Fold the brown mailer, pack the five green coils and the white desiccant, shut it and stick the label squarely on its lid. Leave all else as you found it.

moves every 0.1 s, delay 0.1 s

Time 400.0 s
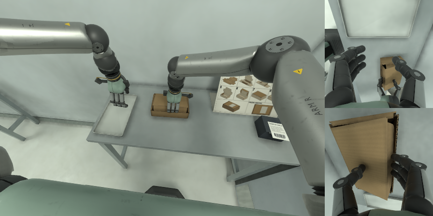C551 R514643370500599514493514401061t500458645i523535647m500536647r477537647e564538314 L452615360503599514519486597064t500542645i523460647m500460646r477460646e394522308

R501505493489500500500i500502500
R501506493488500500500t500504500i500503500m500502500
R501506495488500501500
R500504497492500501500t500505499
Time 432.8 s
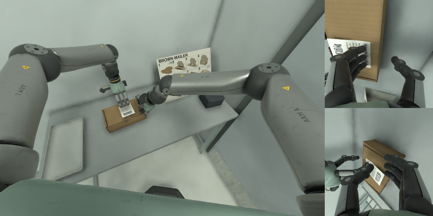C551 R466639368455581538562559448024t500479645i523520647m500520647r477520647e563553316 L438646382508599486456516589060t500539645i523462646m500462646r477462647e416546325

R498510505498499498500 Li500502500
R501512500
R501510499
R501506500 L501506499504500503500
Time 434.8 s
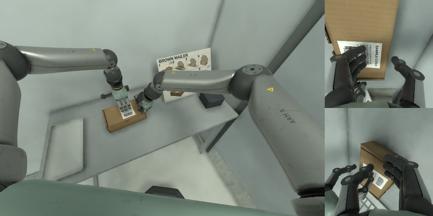C551 R465643370457584534565555448021t500479645i523520647m500517646r477520647e560555315 L442644374497600507456492589060t500540645i523462647m500462647r477461647e401540318

L501502483506500504500
Rm500516504 L504503482r500496500
L506504483m500496500
Rm500517504 L508504483i500501500
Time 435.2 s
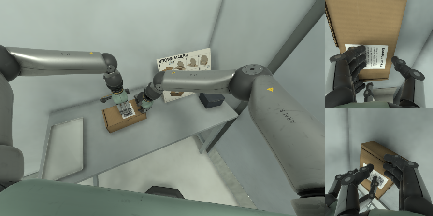C551 R465643370457584534565555448021t500479645i523520647m500518646r477520647e560555316 L443644368494599514456485588060t500540645i523461647m500461647r477461647e397540316

L508504484
Rm500518504 L509504487
L510504493
Rm500518504 L511503500r500496500
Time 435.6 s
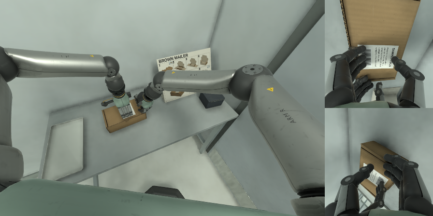C551 R465643370457584534565555448022t500479645i523520647m500518646r477520647e560555316 L446644363494599513456485588060t500540645i523462647m500461647r477461646e398540316

Rm500518504 L509503506i500499500
Rm500519504 L506503510m500497500
L499503514m500499500r500499501
L494502517r500501501
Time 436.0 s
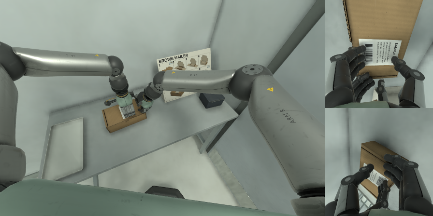C551 R465643370457584534565555448022t500479645i523520647m500518646r477520647e560555316 L449644366494599513456486589064t500540645i523462647m500457646r477457646e401540318

Rm500520504 L491502518m500503501r500504501
L491503518m500504500r500507501
L490503518r500508501e508500504
L490503517m500503500r500510501
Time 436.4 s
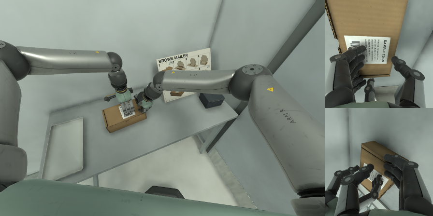C551 R465643370457584534565555448022t500479645i523520647m500519646r477520647e560555316 L446644374495599513456486589062t500539645i523462647m500460647r477455647e403540319

Rm500521504 L490503518r500511500
L490503518r500511500
L490503517r500511500
L490503516i500502500
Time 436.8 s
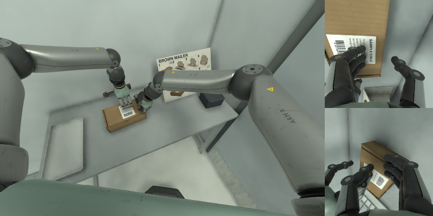C551 R465643370457584534565555448022t500479645i523520647m500519647r477520647e560555316 L442643381494599512456486589061t500539645i523460646m500461647r477463647e405540320

Rm500522504 L489503508i500503500r500503500
Rm500522503 L488503499m500503500r500497500
L488503493r500495500
L491503490r500495500
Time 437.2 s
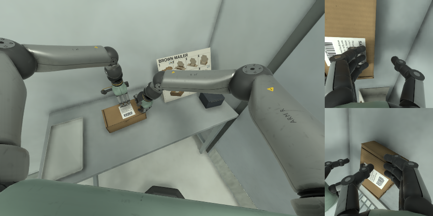C551 R465643370457584534565555448023t500479645i523520647m500519647r477520647e559554315 L438643384494599513456486589060t500539645i523462646m500462646r477467647e403540319

L498503486r500495500
Rm500522504 L505503483m500500501r500495500
L508503481r500494501
L509503482i500498501m500498501r500494501
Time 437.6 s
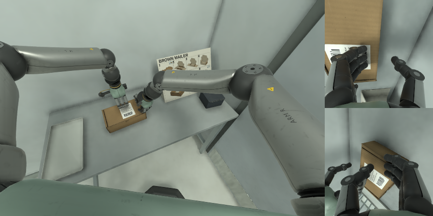C551 R465643370457584534565555448023t500479645i523520647m500520646r477520647e560554315 L438643378494599514456485588056t500539645i523465646m500465646r477465646e400540317

L506503488i500497501m500496501r500494501
Lm500495501r500493501
L500503497i500496501m500495501
Lm500494501r500493501
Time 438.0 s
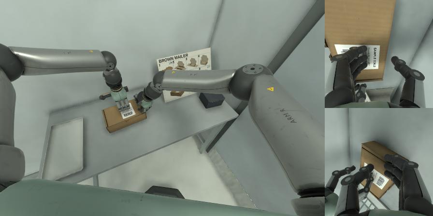C551 R465643370457584534565555448023t500479645i523520647m500520646r477520647e560554315 L440643375494599514456485588057t500539645i523464647m500465647r477463646e399540317

Rm500522504 L500502497i500495500
R502501498 L500494497m500493500
R502495498 L499484497i500496500r500494500
R503490498m500521503 L495475492i500501500m500499500r500500499e491486492
R504486498m500517502 L488472483m500502500r500504500e483484486
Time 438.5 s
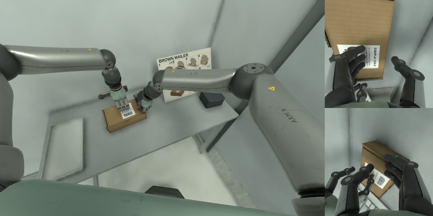C552 R465641370457584534565555448031t500479645i523520647m500528649r477520647e561552315 L439639373494599513456485589063t500539645i523460647m500459647r477457647e397536314

R507482499m500509500 L479475473m500503500e474488479
R510478501m500492499 L473479467r500503500e468492473
R515478503m500483497 L470481464
R520478506m500482497 L470481464
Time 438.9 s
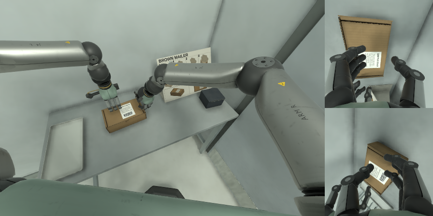C551 R468633370457584534565555448039t500479645i523520647m500536650r477520647e565547315 L429629361493599514456484588060t500539645i523461647m500461647r477461647e382532301

R523478506 L471481464
R524478506e516484497 L471480464
R523478506 L471480465
R521480506 L472482466e477506463
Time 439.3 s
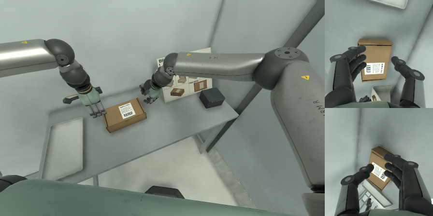C551 R478623373457584534565555448025t500479645i523520647m500521647r477520647e573540313 L416620346493599514456484588060t500539645i523462647m500461647r477462647e368535284

R513488502 L483489479e488501478
Le498500496
hold
hold
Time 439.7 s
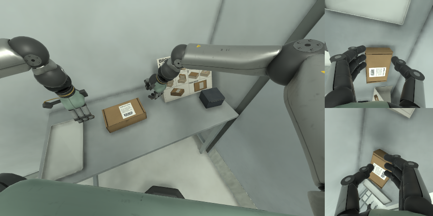C551 R482619375457584534565555448024t500479645i523520647m500521647r477520647e576539313 L410617339493599514456484589060t500539645i523462647m500461647r477462647e365536278

L501499499500500500500
hold
R501498497
R501498497
